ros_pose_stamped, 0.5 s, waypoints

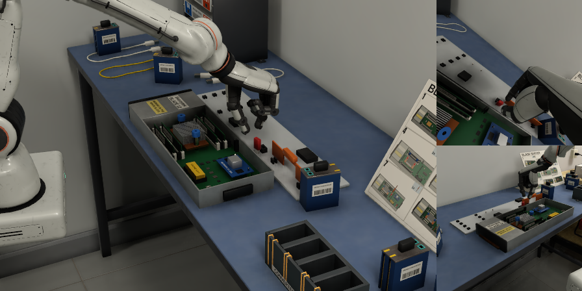R 651 24 977, 5 1 -100, 96 28 5, 4, tips 21 48 177, 23 84 178, 9 62 106, -14 57 94, -30 56 85. Base. Camera 286 -1494 1805, 16 86 -49, 98 -19 -2
pose: {position: {x: 0.6513, y: 0.0243, z: 0.9765}, orientation: {x: 0.599, y: 0.800, z: 0.019, w: 0.018}}
gripper: {position: 0.0040}
thumb: {thumb_x: 0.0209, thumb_y: 0.0477, thumb_z: 0.1768}
index: {index_x: 0.0226, index_y: 0.0842, index_z: 0.1777}
middle: {middle_x: 0.0089, middle_y: 0.0618, middle_z: 0.1057}
ring: {ring_x: -0.0138, ring_y: 0.0572, ring_z: 0.0940}
little: {little_x: -0.0304, little_y: 0.0556, little_z: 0.0848}
base: {forward: 0.0000, left: 0.0000, turn_left: 0.000}

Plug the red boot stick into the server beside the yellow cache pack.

pose: {position: {x: 0.6550, y: 0.0287, z: 0.9703}, orientation: {x: 0.564, y: 0.826, z: 0.024, w: 0.015}}
gripper: {position: 0.0039}
thumb: {thumb_x: 0.0208, thumb_y: 0.0482, thumb_z: 0.1764}
index: {index_x: 0.0225, index_y: 0.0848, index_z: 0.1779}
middle: {middle_x: 0.0091, middle_y: 0.0617, middle_z: 0.1054}
ring: {ring_x: -0.0139, ring_y: 0.0572, ring_z: 0.0941}
little: {little_x: -0.0303, little_y: 0.0556, little_z: 0.0851}
